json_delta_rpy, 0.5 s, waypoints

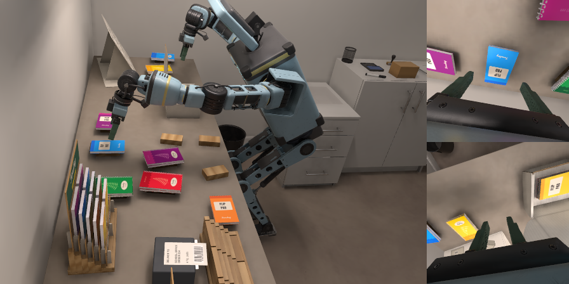R 429 -265 179, 22 0 -98, 2 100 1, 38. L 756 352 108, 30 1 -95, 2 100 2, 102. Base. Camera 669 1639 882, -20 -82 -53, -98 17 10

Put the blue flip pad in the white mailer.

{"right": {"position": {"x": -3.0, "y": -0.9, "z": 1.4}, "rotation": {"roll": 0.1, "pitch": -0.2, "yaw": 0.0}}, "left": {"position": {"x": -2.9, "y": -0.9, "z": 3.0}, "rotation": {"roll": 0.1, "pitch": -0.2, "yaw": 0.0}}, "base": {"forward": 11.4, "left": 2.7, "turn_left": 0.0}}
